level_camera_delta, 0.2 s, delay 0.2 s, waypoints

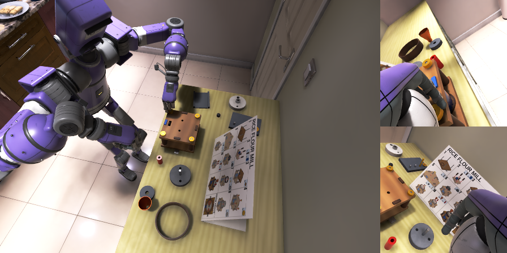R -200 623 333, 0 100 0, 99 0 13, 28, tips 15 17 124, 15 76 125, 6 44 74, -10 40 66. L -99 812 659, 0 100 0, 13 0 99, 25, tips 15 -19 125, 16 -74 126, 7 -44 74, -10 -40 66. Base. Camera 1786, 1 83 55, 100 -1 0

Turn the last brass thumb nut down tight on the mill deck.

R501500500t500500500m500500500r500500500 L504500512500500500496t500500500i500508499m500500499r500500500 B500500500
